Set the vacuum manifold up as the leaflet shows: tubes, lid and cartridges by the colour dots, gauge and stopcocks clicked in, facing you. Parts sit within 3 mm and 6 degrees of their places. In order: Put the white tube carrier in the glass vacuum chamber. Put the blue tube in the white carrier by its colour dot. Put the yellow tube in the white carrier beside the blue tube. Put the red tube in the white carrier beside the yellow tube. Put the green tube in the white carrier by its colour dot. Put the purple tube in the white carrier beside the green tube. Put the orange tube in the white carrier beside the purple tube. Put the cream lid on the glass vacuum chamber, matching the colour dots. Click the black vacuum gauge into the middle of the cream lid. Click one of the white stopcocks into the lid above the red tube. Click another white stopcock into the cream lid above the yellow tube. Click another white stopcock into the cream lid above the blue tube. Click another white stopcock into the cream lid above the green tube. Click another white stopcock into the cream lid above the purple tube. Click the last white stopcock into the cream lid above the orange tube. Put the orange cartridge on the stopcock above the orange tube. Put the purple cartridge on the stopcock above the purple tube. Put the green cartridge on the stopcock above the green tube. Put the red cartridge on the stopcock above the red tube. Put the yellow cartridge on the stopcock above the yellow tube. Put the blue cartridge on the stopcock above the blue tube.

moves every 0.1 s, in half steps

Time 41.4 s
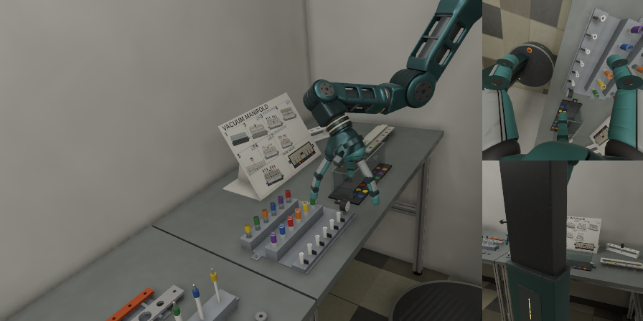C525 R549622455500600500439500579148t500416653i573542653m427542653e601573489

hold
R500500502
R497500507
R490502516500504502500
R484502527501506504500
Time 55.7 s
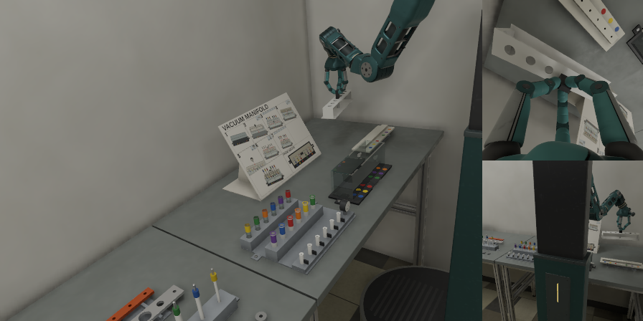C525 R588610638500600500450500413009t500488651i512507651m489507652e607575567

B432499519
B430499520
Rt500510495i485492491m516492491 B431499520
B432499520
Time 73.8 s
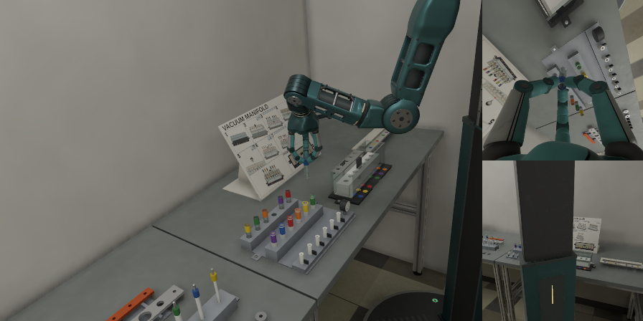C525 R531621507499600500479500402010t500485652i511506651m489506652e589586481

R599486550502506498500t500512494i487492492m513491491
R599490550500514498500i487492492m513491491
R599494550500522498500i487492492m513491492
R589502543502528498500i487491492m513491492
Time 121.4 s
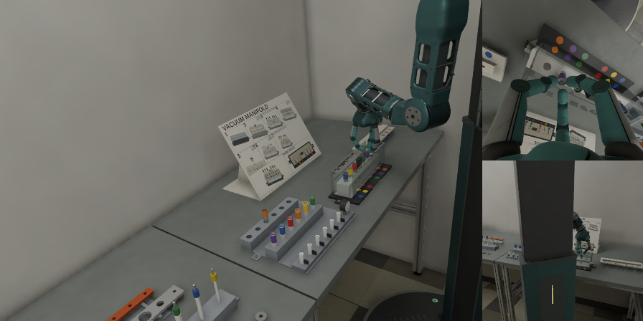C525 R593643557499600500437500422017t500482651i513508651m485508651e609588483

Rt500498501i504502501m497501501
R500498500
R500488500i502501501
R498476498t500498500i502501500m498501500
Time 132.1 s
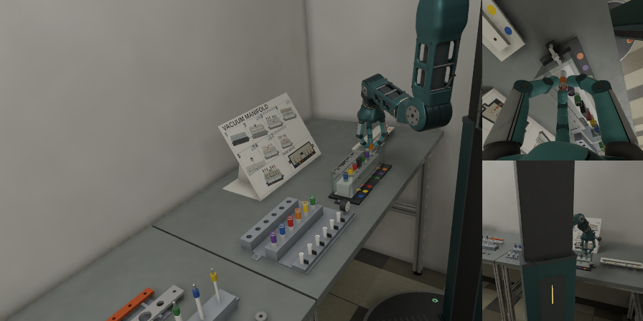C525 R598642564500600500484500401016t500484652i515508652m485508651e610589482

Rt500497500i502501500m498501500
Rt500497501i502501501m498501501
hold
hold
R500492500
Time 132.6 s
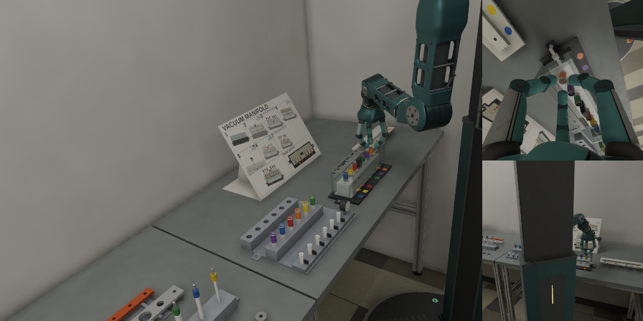C525 R598642564500600500484500401023t500480652i517510652m483510652e610589482

R500480498
R496464499500498500500
R487456496500496500500
R468466489500490500500
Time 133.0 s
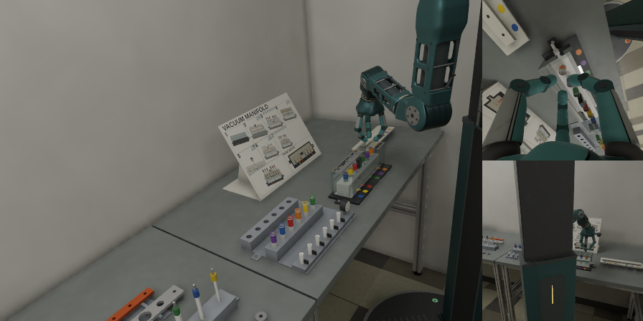C525 R596634563500600500486500401023t500480652i517510652m483510652e610589483

R449486481498482500500
R442504478498478500500
R444514480500480502500
R457514484500486502500
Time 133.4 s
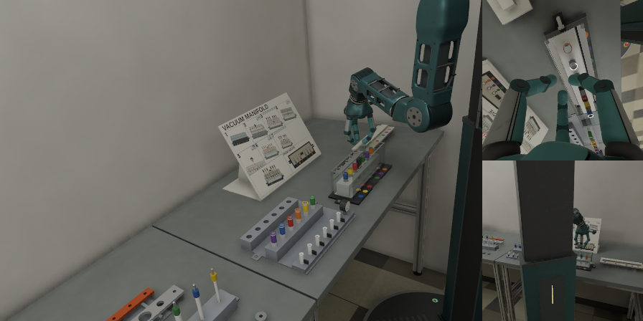C525 R584635559500600500500500400023t500480652i517510652m483510652e609589481

R474508490500490500500
R489502494
hold
R500500500
hold
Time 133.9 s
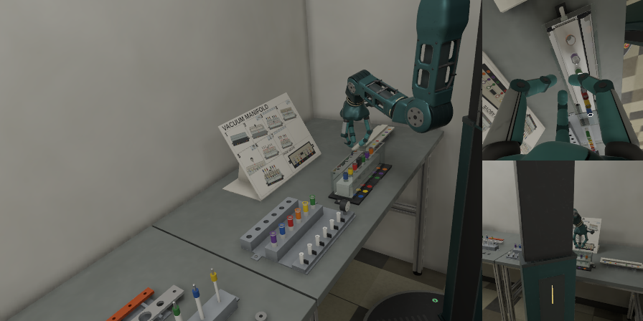C525 R582636558500600500503500400023t500480652i517510652m483510652e609589481

hold
B501500496
B502500488
B504500479
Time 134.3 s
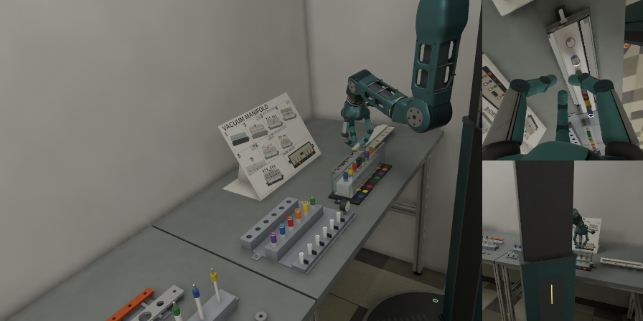C525 R583636559500600500501500400023t500480652i517510652m483510652e609589481

B505500470
B507500462
R500500502 B508500455
B509500448
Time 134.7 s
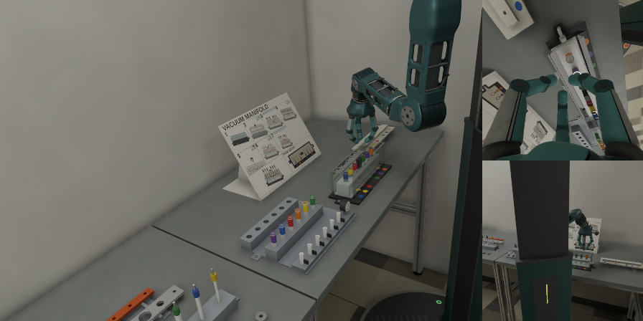C525 R590636565500600500489500401023t500480652i517510652m483510652e607589484

B510499441
B511499434
B512499430
R500500500 B513499426
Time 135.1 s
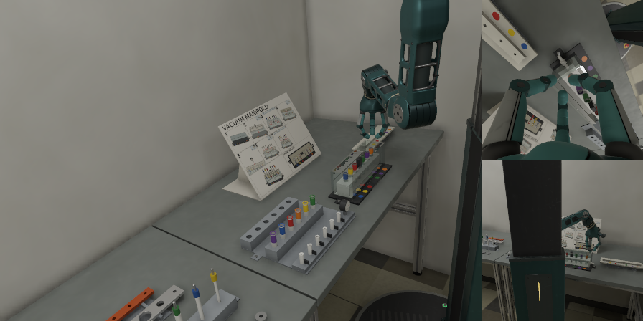C525 R603636571500600500470500405023t500480652i517510652m483510652e603589489

B514499422
B515499419
B515499418
B515499416
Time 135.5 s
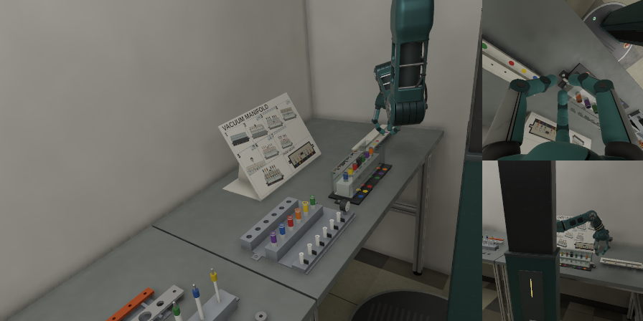C525 R620636576500600500448500415023t500480652i517510652m483510652e600589495

R502500500 B515499415
B514499416
B514499418
B514499421
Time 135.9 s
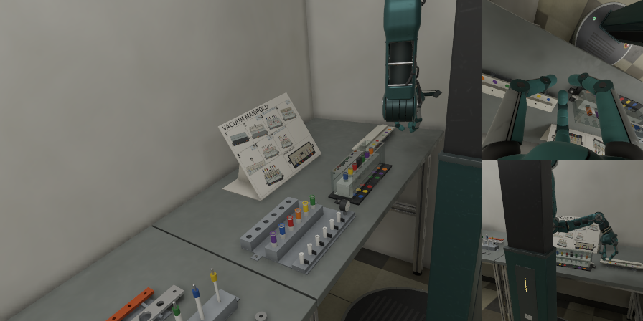C525 R638636576500600500429500430023t500480652i517510652m483510652e599589503

B514499424
B512499428
B511499434
R500500500 B511499440
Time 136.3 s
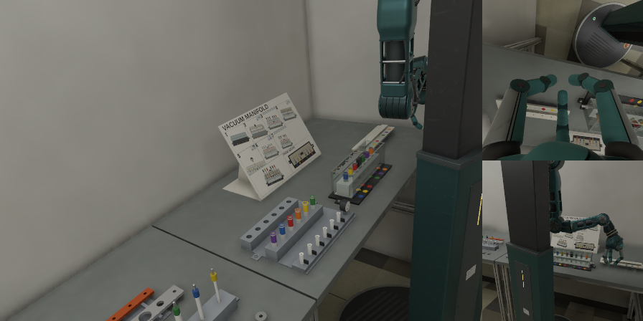C525 R651636573500600500417500444023t500480652i517510652m483510652e600589509

B510499446
B508499454
R498500500 B507499461
B505499469
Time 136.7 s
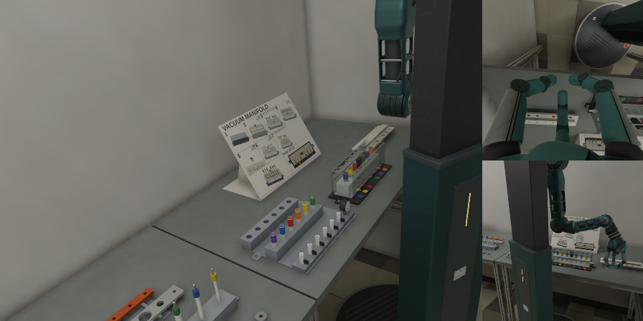C525 R662636569500600500409500458023t500480652i517510652m483510652e601589514

B504499477
B502499485
R498500500
hold
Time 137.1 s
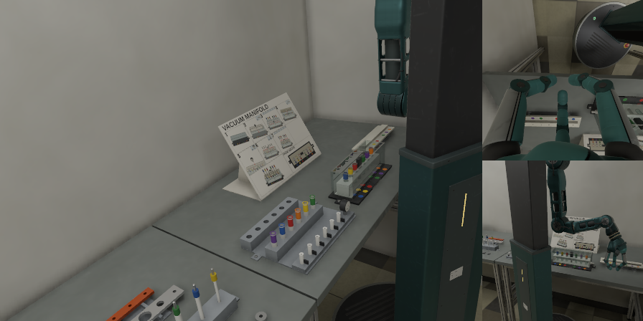C525 R664636568500600500408500461023t500480652i517510652m483510652e601589515

hold
hold
hold
R493500509t500494500i505503500m495503500 B500500500
R483502519t500488500i510506500m490506500
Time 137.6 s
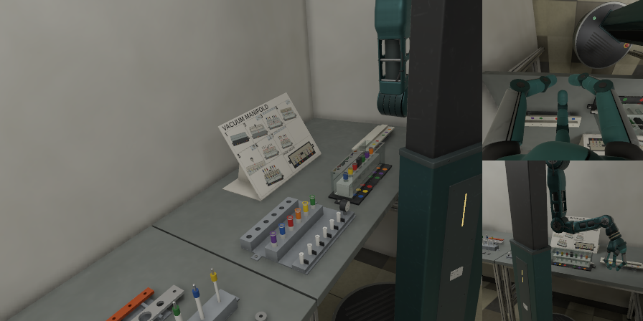C525 R663636569500600500408500461025t500479652i518510652m482510652e601589515

R469504535t500485500i513507500m487507500
R453508552t500490500
R439510568500502500500
R433514579
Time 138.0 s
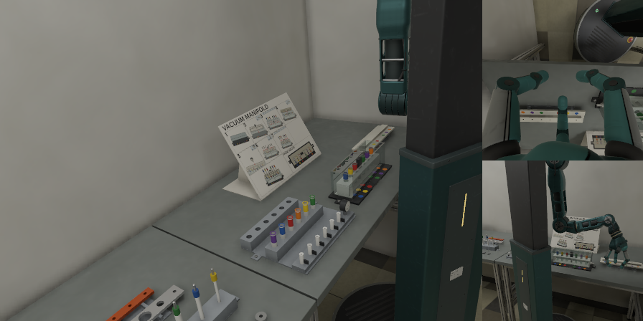C525 R654638579500600500408500462053t500465652i530517652m470517652e602588517

R430516583
R429516581500502502500
R427516582
R427516582
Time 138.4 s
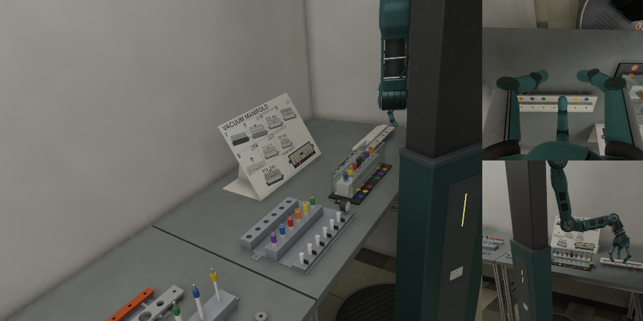C525 R639641597500600500407500463054t500465652i531518652m469518652e603587527

R429516581500502500500
R431518579
R438518570
R448518558
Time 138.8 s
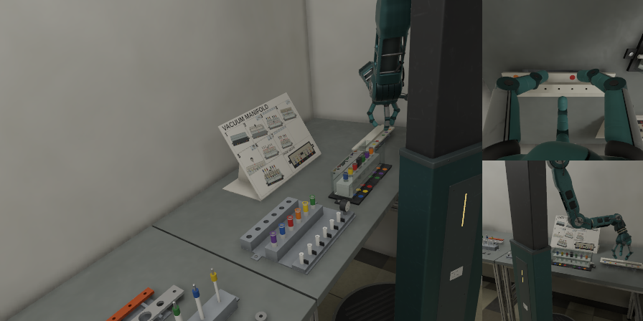C525 R625645614501600499407500464054t500465652i531518652m469518652e602583542

R465516538502502502500
R483512519
R493508507
R498504502
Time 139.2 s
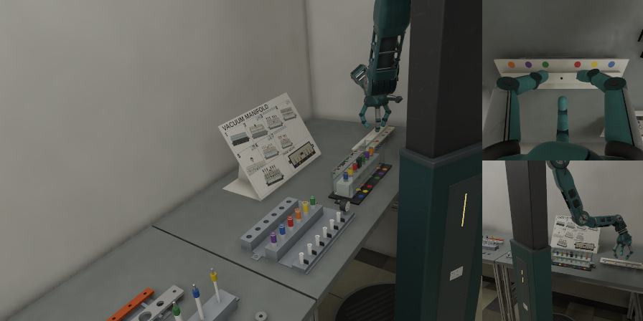C525 R620648619500600500406500465054t500465652i531518652m469518652e600581548

R500502502
hold
R500500500
hold
hold
